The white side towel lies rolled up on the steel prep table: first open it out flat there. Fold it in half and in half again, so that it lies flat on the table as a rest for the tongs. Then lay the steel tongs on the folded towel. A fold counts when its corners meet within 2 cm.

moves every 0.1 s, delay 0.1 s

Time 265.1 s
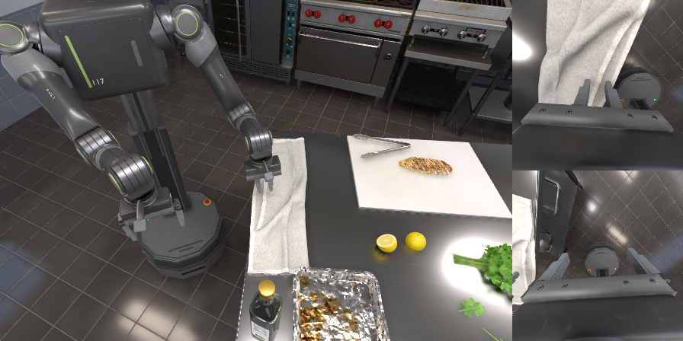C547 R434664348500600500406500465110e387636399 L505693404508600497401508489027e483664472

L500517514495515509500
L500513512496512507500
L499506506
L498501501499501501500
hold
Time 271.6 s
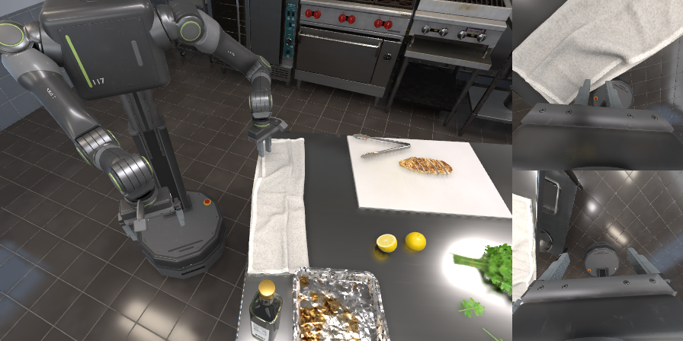C547 R434664348500600500406500465110e387636398 L506691448508599493433500426027e499645525

L503502528501483500500
L504504528501483500500
L504506528500482500500
L503506528500482500500
L503506528501483500500
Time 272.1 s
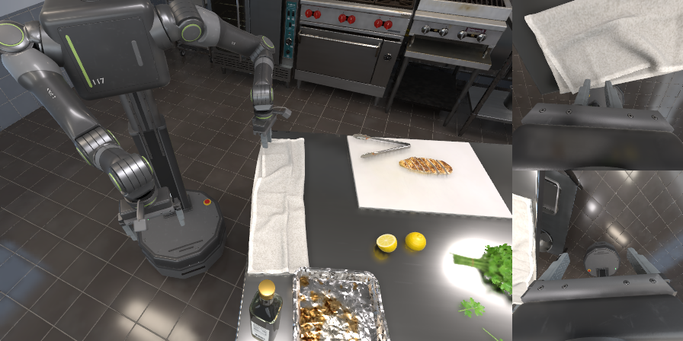C547 R434664348500600500406500465110e387636398 L508693463510599496462500408027e502631538

L503507528501483499500
L503507528501482499500
L503506528500482500500
L503506528500483500500
L502505522501487500500
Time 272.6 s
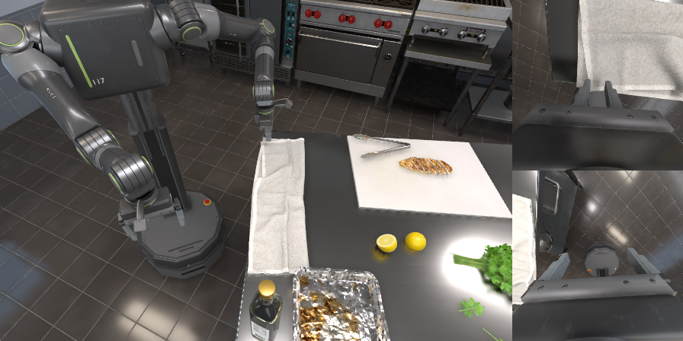C547 R434664348500600500406500465110e387636398 L511697478511599501495502400027e502618547

L500502510500494500500
hold
hold
hold
hold
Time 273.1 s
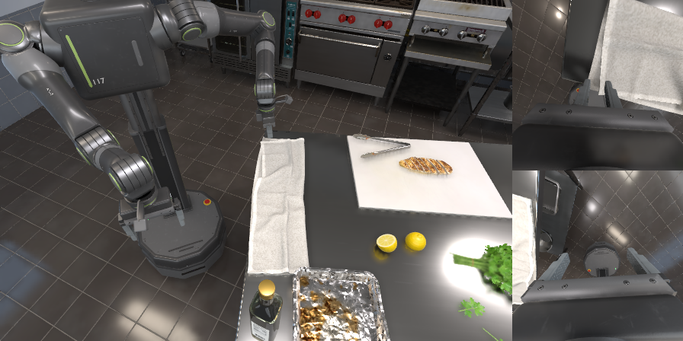C547 R434664348500600500406500465110e387636398 L511699484510599503507502400027e502614549

L499509497501499500500
L498519492501497500500
L497518493
L498513496500499499500
L499509499
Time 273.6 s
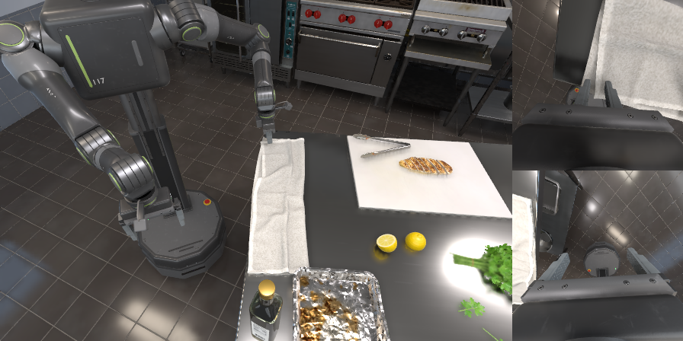C547 R434664349500600500406500465110e387636398 L511705481510599504509503400027e496626548

L498506500
L498503501
hold
hold
L499500501501500500473
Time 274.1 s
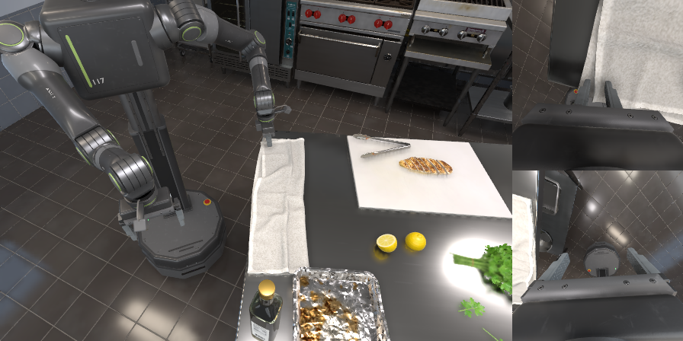C547 R434664349500600500406500465110e387636398 L511708481511599504510503401027e493631548

hold
hold
hold
hold
hold
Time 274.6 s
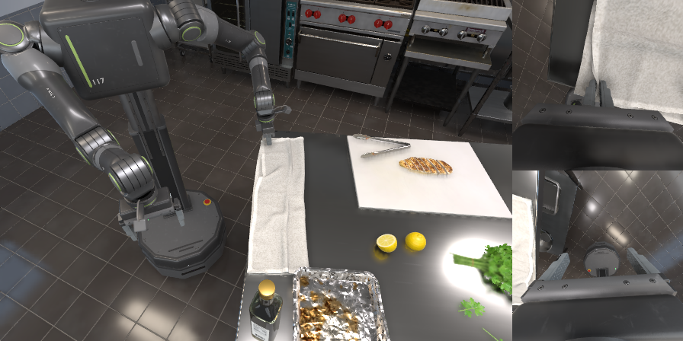C547 R434664348500600500406500465110e387636398 L511708481511599504510503401004e493631547

hold
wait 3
L500487504499503501500
L501476508499506501500
L501480512499509500500
L500491515499510500500
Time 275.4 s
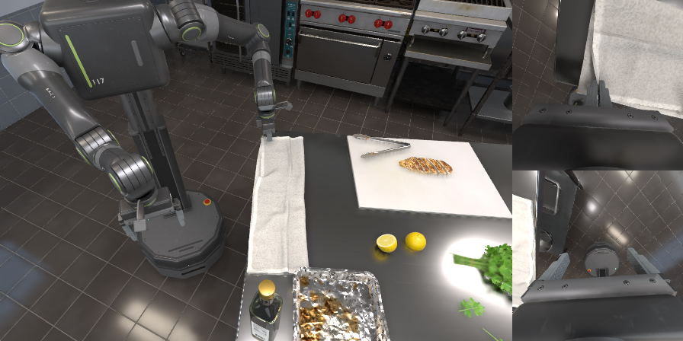C547 R434664348500600500406500465110e387636398 L512703482510599503505503400003e498622549

L500502512500508500500
L500510507500505500500
L500514502
L499514500
L498508500
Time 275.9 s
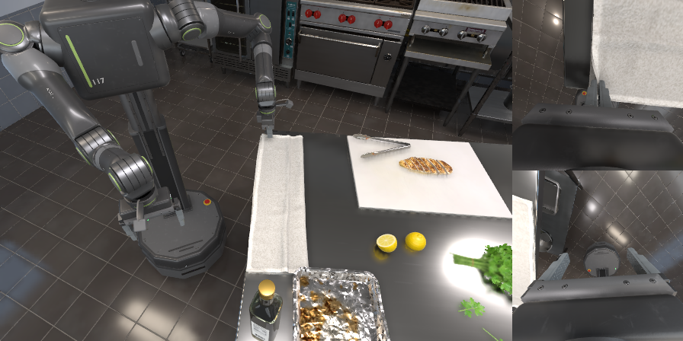C547 R434664349500600500406500465110e387636398 L512705487510599501493502400003e498618552

L499502500
hold
hold
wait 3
L500500500
hold
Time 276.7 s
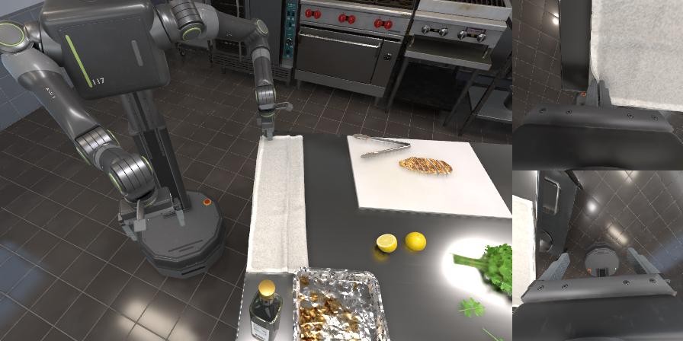C547 R434664348500600500406500465110e387636398 L512707487510599501493502400003e496622552

hold
hold
L496497502
L493496502
L494499501
L495501500501500500527
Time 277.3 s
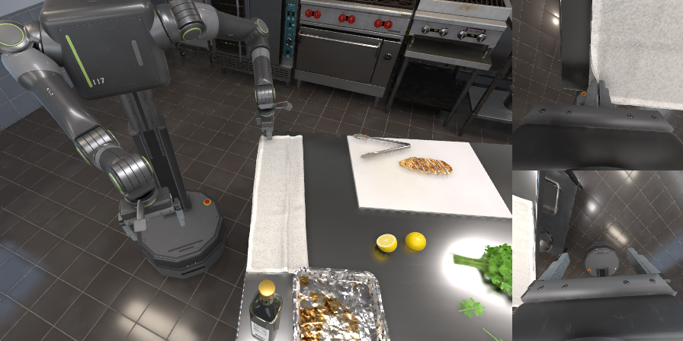C547 R434664348500600500406500465110e387636398 L511707487510599501493502400003e496621552

L497501500
hold
hold
hold
hold
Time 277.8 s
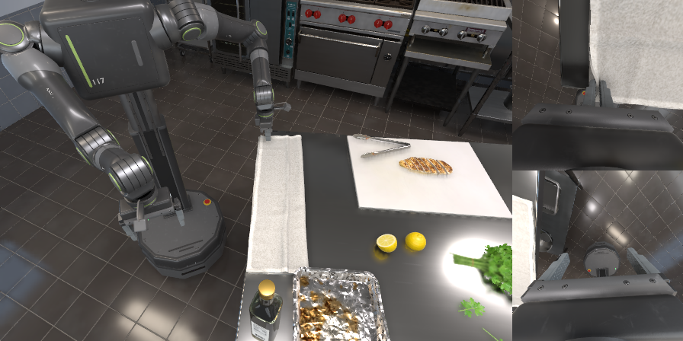C547 R434664348500600500406500465110e387636398 L510707487510599502493503400014e494623552

hold
hold
L499497501
L500488501499501499500
L500478501498501499500
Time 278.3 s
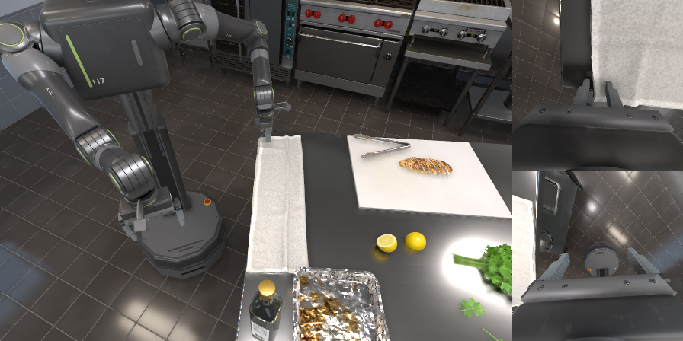C547 R434664348500600500406500465110e387636398 L511706487510599502493503400030e495622552

L500473502498500500500
L500474502
L500484500
L499494500
L498499501499500500500
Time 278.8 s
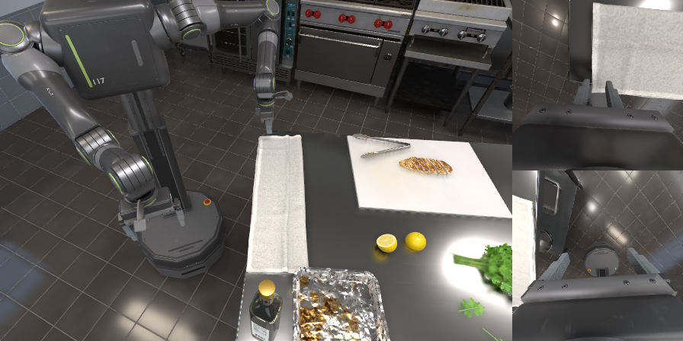C547 R434665348500600500406500465110e387636398 L511695487511599500493501400030e506602549

hold
hold
L508509501495499503500
L516519502490499506500
L517521503489499507500
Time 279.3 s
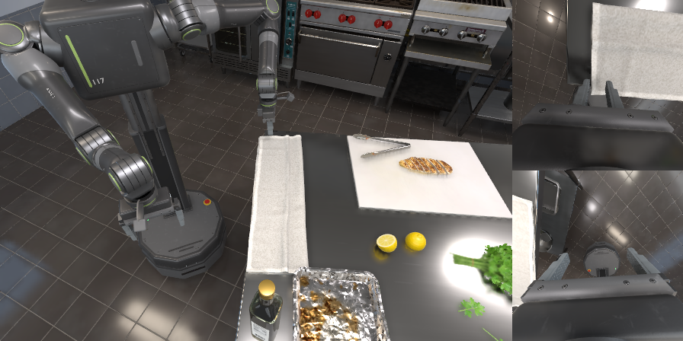C547 R434664348500600500406500465110e387636398 L514699487507600494494495400030e506601549

L514518502490498505500
L508513501494499502500
L501509501498500501500
L498508500
L498507500
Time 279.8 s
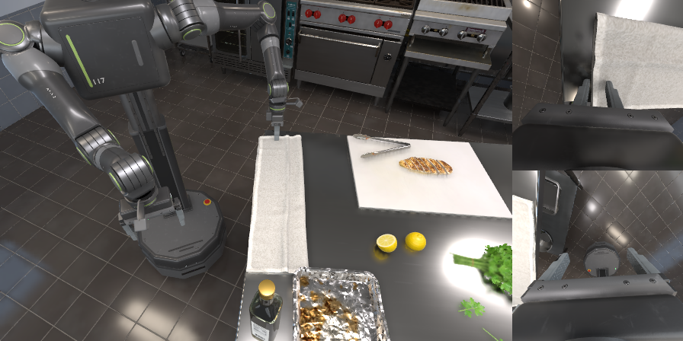C547 R434664349500600500406500465110e387636398 L519707488500598483496483402030e502606552

hold
L499501501
L499500501500500499490
L499500500500500500470
L499500500500500500500
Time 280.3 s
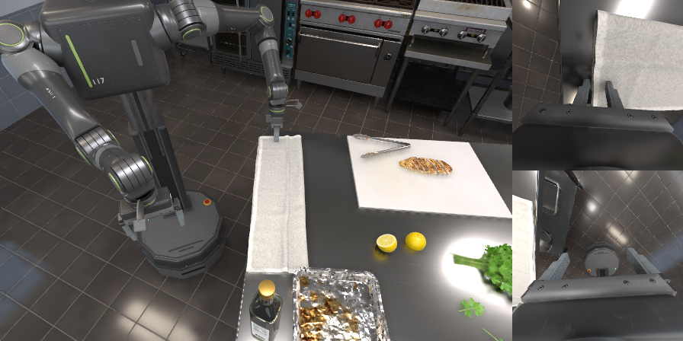C547 R434664348500600500406500465110e387636398 L519709488501598483496483402030e501610553

hold
hold
hold
hold
hold
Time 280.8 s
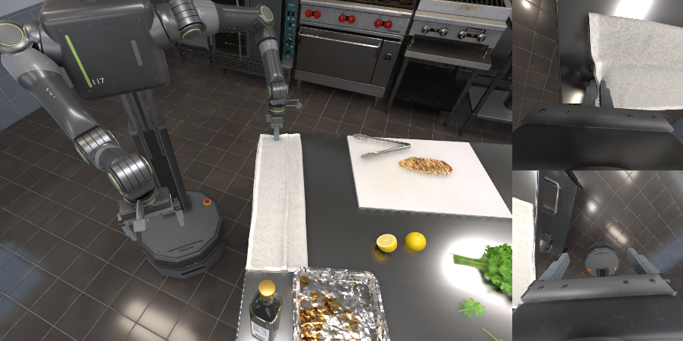C547 R434664348500600500406500465110e387636398 L519708487501598482496482402006e501609552

L499497508501500499500
L500494513501501498500
L500494515502501498500
L501494516503500498500
L501495516504500498500
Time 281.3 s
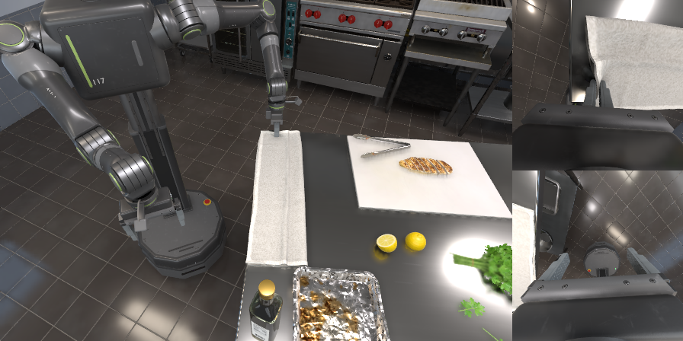C547 R434664349500600500406500465110e387636398 L520707492503599485494485401006e502604553

L500496514505500499500
L499497509
hold
hold
hold
L498486487504500498500
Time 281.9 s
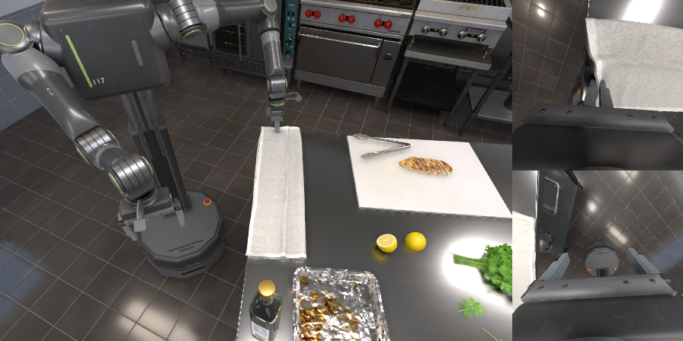C547 R434664348500600500406500465110e387636398 L520705497504599490494490401006e504599553

L496473474507500497500
L496468469507500497500
L496468468506500497500
L496466467
L495465466502500500500
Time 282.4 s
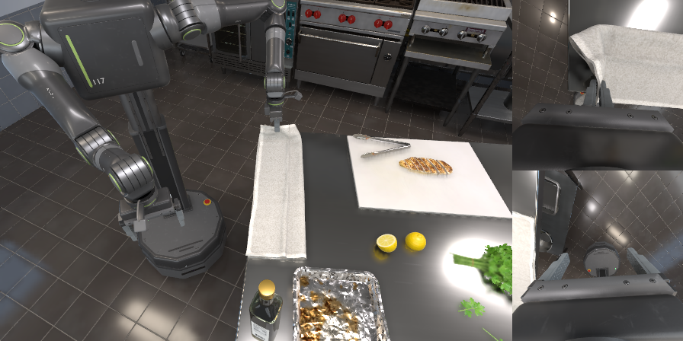C547 R434665348500600500406500465110e387636398 L519693484509600499494500400006e512594543

L495464465
L496464464
L496464463498501500500
L495464461496501500500
L495465460495501500500
